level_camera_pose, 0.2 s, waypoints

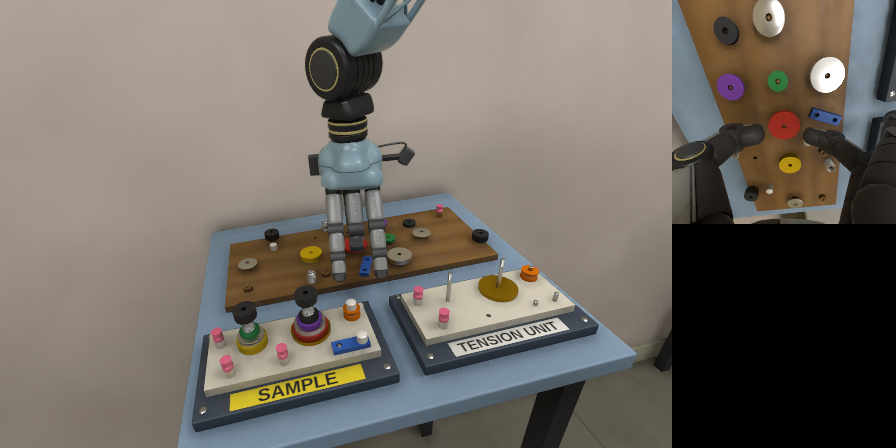R 6 342 550, 0 100 -1, 3 -1 -100, 46, tips 0 -36 158, 30 125 157, 0 34 160, -30 125 157. Base. Camera 382, -4 50 87, 100 8 0
R502585387500600499503499400046t500500500i500500500m500500500r500500500 B500500500

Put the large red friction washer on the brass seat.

R501588387500600499503499400047t500500501
